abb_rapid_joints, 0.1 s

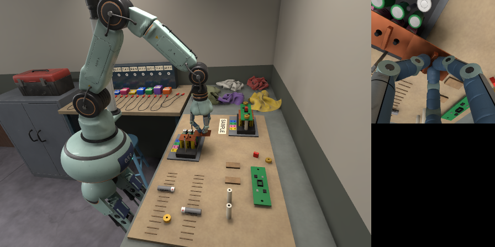R joints -6 19 111 -1 42 7, 445 43 975, 2 0 -100, 100 0 2, 3, tips 0 -13 147, 5 5 146, -7 5 145. Torso joints 288. Base. Camera 570 -714 1455, -22 84 -50, 97 20 -9
MoveAbsJ [-5.6,19.4,110.5,-1.3,42.1,6.5], vmax, fine, tool0;
g_MoveTo 3.0;
Set_thumb [0.0,-12.8,146.6];
Set_index [5.3,4.7,146.0];
Set_middle [-7.1,4.8,145.2];
Set_torso [288.1];
Set_base [0.0,0.0,0.0];

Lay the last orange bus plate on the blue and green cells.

MoveAbsJ [-10.2,13.6,117.6,-1.9,41.4,12.1], vmax, fine, tool0;
g_MoveTo 0.0;
Set_thumb [0.0,-4.5,142.5];
Set_index [-3.7,-2.4,140.0];
Set_middle [1.1,-0.2,140.4];
